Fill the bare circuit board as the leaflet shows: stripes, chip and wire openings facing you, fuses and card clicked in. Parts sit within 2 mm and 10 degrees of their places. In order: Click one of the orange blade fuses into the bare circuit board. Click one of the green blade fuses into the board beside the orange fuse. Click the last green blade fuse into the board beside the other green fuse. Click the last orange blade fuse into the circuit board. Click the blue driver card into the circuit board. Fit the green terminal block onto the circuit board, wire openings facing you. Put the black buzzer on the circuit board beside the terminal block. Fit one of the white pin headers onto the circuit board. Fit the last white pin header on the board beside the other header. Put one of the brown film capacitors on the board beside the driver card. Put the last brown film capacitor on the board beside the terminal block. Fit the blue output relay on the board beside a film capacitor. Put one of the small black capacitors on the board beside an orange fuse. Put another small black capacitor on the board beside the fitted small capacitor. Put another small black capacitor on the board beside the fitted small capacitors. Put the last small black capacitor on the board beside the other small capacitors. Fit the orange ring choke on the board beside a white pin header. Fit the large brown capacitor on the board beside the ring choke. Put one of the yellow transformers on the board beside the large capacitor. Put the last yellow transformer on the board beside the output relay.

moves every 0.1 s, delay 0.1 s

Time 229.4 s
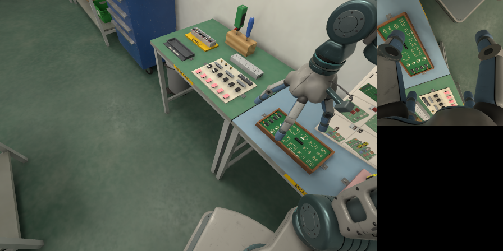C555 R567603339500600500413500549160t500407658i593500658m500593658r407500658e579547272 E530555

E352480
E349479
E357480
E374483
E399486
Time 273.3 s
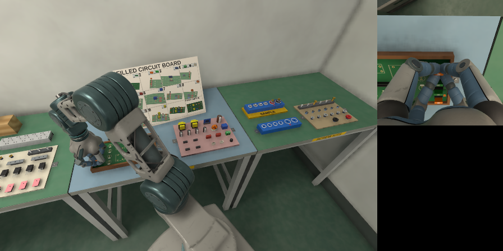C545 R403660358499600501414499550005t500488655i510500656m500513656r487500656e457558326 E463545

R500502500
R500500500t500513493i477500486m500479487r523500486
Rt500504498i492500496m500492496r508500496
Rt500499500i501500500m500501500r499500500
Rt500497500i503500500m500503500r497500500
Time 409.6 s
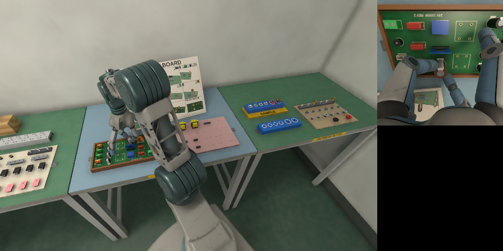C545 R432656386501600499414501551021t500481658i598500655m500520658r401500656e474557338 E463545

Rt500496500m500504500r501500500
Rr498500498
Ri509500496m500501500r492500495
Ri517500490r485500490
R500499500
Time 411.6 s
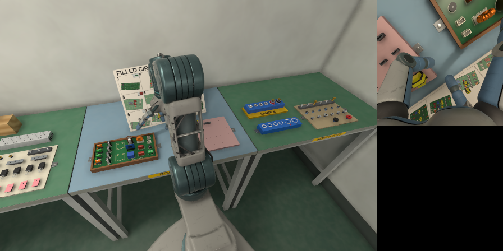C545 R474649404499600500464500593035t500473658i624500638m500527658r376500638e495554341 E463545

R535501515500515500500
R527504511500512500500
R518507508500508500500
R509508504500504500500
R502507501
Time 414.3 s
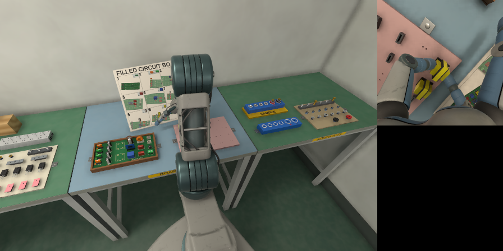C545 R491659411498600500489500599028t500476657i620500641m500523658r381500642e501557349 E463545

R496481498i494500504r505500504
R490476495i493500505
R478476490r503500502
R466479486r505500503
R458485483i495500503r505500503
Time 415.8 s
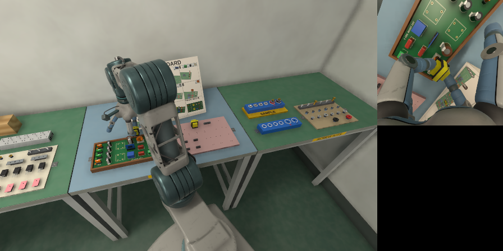C545 R437645388499600500489500599028t500476657i607500651m500523658r393500651e477554333 E463545

R464513485
R477517490
R488519495
R496516498
R499510500
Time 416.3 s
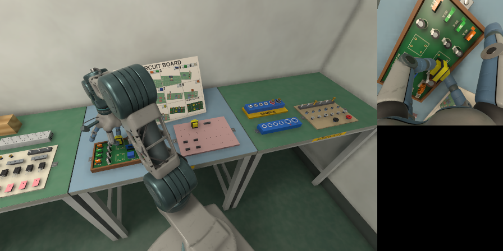C545 R421652381499600500489500599028t500476657i607500651m500523658r393500651e466557333 E463545

R501504500
hold
hold
R500499500
hold
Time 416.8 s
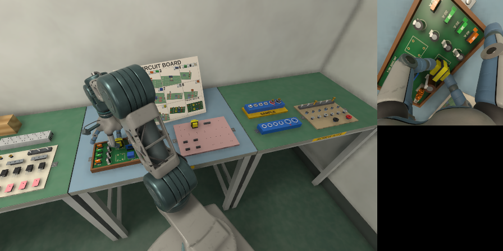C545 R420655381498600500489500599028t500476657i607500651m500523658r393500651e466558334 E463545

R500500500
R500501500501499500500
R500502500
R499503500
R500503500
R500503500
R500502500
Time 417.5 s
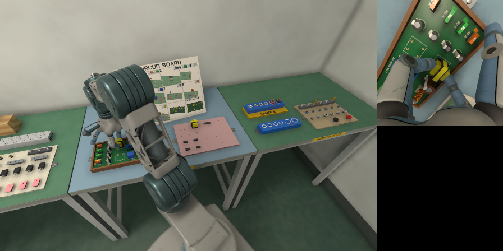C545 R420656381498600500488499599028t500476657i607500651m500523658r393500651e465558334 E463545

hold
hold
hold
R501500500t500502499m500496498
Rt500499500m500499500
R500500500t500498500m500502500
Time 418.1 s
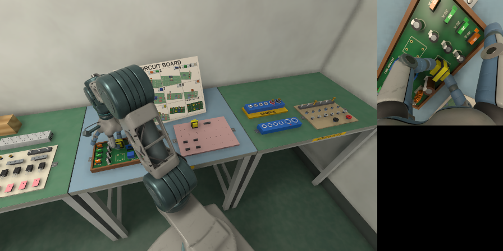C545 R420657381498600501488499599028t500476657i607500651m500524658r393500651e465558334 E463545

Rt500497500m500504500
hold
Ri501500499m500503500r499500499
Ri509500494r491500494
Ri512500491r487500491
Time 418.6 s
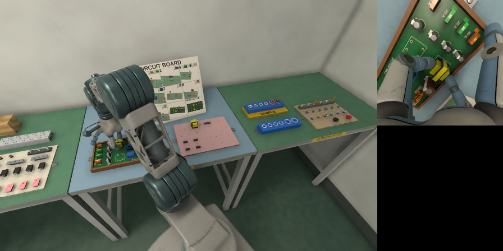C545 R420657381498600501488499599036t500473657i607500651m500527658r393500651e465558334 E463545

R500497500i512500491m500500499r487500491
R500492500i509500492r491500493
R505487501i506500495r494500495
R512484504i504500496
R523485509500499500500
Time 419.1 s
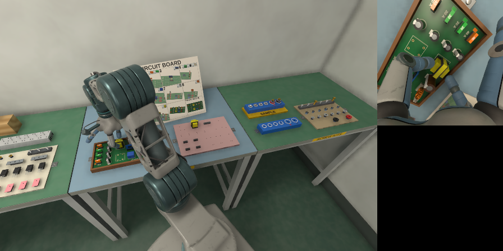C545 R421654381498600501488499599036t500473657i622500640m500528657r378500640e466557333 E463545

R533489514500498500500
R542494517500498499500r499500499
R546496518500498499500
R548498518499498500500
R548499519499498500500
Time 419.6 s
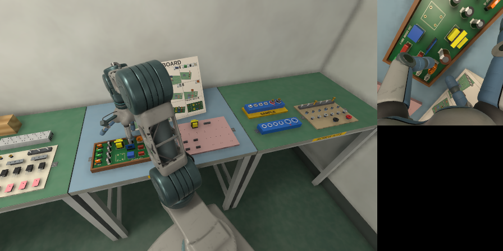C545 R439649388499600501485499599036t500473657i624500638m500528657r376500638e477554333 E463545

R548500519500498499500
R548501519500498499500
R548500519
R548500519500498499500
R548500518500498499500
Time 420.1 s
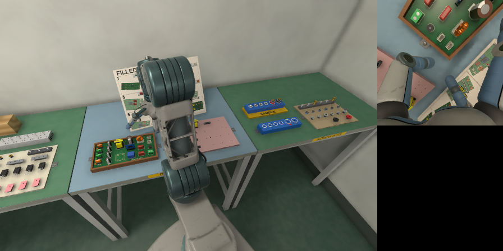C545 R465649398499600500481500598036t500473657i624500638m500528657r376500638e490553337 E463545

R548500519500498499500
R548500519500498500500
R547500519500498500500
R546500518
R542500517500499499500
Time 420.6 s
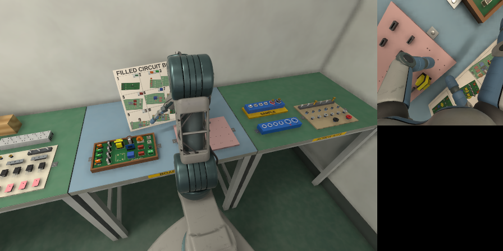C545 R490649408499600500477500597036t500473657i624500638m500528657r376500638e501554343 E463545

R534502513500499499500
R524506509501499499500
R515508506
R506508502
R501505501500500500500
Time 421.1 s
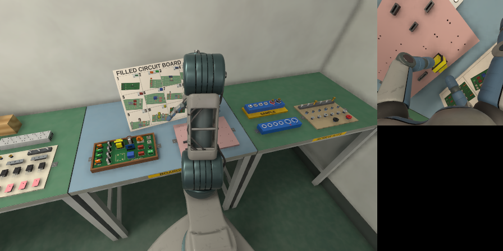C545 R506651415500600500475500597036t500473657i624500638m500528657r376500638e508556349 E463545

R499502500
hold
hold
R500505499
R500509499
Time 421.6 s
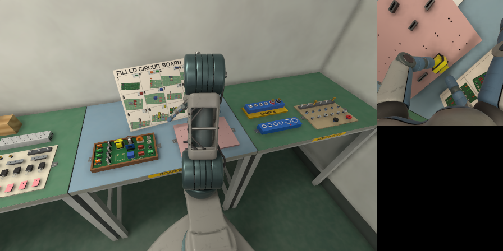C545 R506652415500600500475500597036t500473657i624500638m500528657r376500638e508556349 E463545

R500511500
R500510500
R500509500
R500507500
R500504500
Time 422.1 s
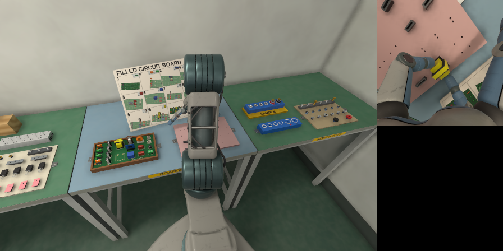C545 R506658415500600500475500597036t500473657i624500638m500528657r376500638e508557351 E463545

hold
hold
R500500500t500505500m500496500
hold
Rt500505500m500496500
Rt500501500m500496500
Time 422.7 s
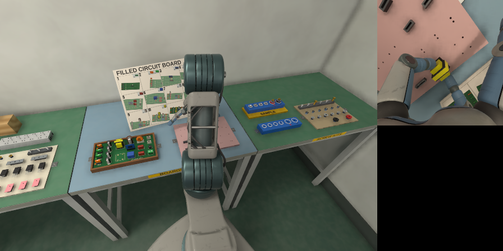C545 R506659415500600500475500597030t500476658i624500638m500525657r376500638e508558352 E463545

Rt500503499m500496499r501500500
Rt500504498i498500502m500494497r504500503
R500497500i496500504r507500506
R500492500t500506498i495500504m500493497r506500505
R498484498i493500505r506500505
R493477495i493500505r507500505
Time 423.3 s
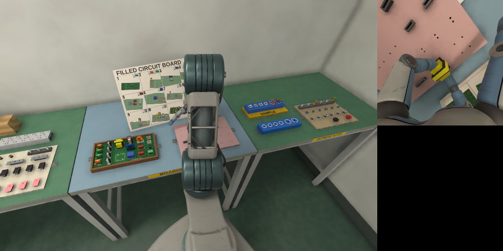C545 R506657415500600500475500597028t500477657i621500641m500524657r382500643e508557351 E463545

R482474490r507500505
R470476483t500504498r507500505
R460483476i497500503r506500504e487492476
R455490473
R453495472i496500503
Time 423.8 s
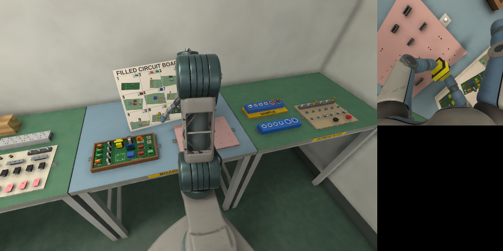C545 R495646408500600501475499597028t500478657i614500646m500525657r391500649e503553341 E463545

R451497471i494500504
R451499471
R453500471
R452500471
R452499471
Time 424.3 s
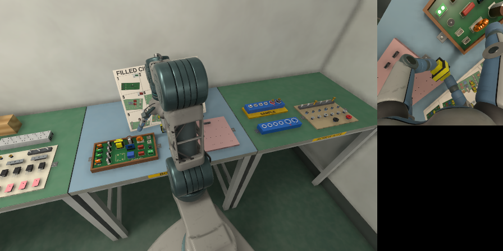C545 R469644392500600500475500597028t500478657i608500651m500525657r393500651e494551330 E463545

R452500471
R452500471
R452501471
R452502471
R455506473
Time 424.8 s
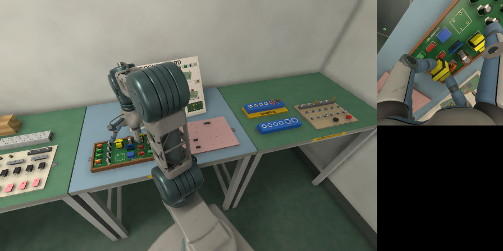C545 R444645377500600500475500597028t500478657i607500651m500525657r393500651e483551323 E463545

R459511476
R469515482
R481519489
R492518495
R498514498
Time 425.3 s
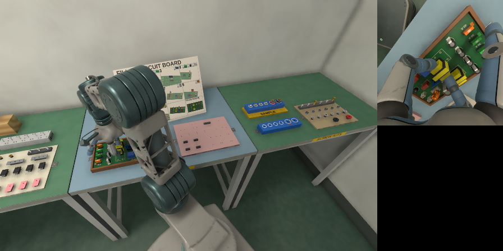C545 R425651366500600500475500597028t500478657i607500651m500525657r393500651e472552322 E463545

R500507500
hold
hold
R500500500
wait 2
R501500499
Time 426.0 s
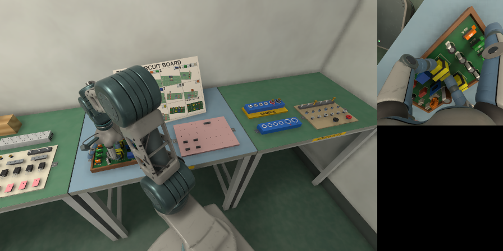C545 R424655365500600500475500597028t500478657i607500651m500525657r393500651e470553324 E463545

R501501499501500501500
R500503499
R500503499
R500503500
R500503500
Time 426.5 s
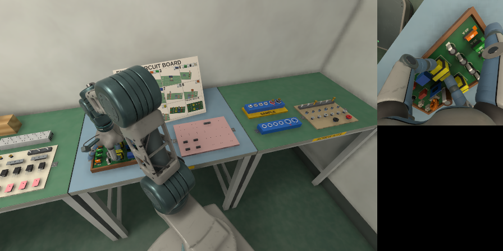C545 R425656365499600501475499597028t500478657i607500651m500525657r393500651e471553323 E463545

hold
hold
hold
Rt500502500m500496499
Rt500501500m500499500
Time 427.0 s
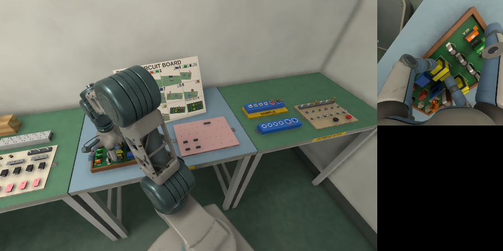C545 R424657365499600501475499597028t500478657i607500651m500525657r393500651e470553324 E463545

Rt500498500m500502500
Rt500497500m500503500
hold
Rt500497500i501500499r499500499
Ri509500494m500500499r491500494
Ri513500491r488500492
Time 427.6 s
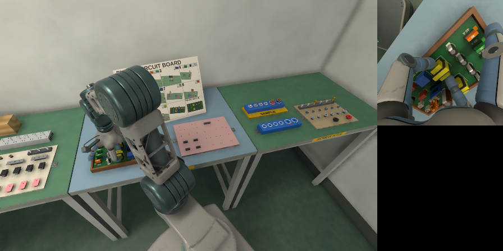C545 R424657365499600501475499597035t500474658i608500650m500528658r392500650e470553324 E463545

R500498500i512500491r487500491
R500494500i509500493r491500493
R501487500i505500495m500500501r494500495
R501480500
R500472500t500488500i502500498m500512501
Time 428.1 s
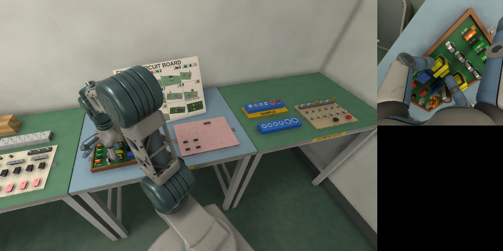C545 R425653365499600501475499597036t500473658i622500640m500528657r378500640e472553322 E463545

R500466500m500512500
R502461498i501500499
R503458497
R506461493
R510468489
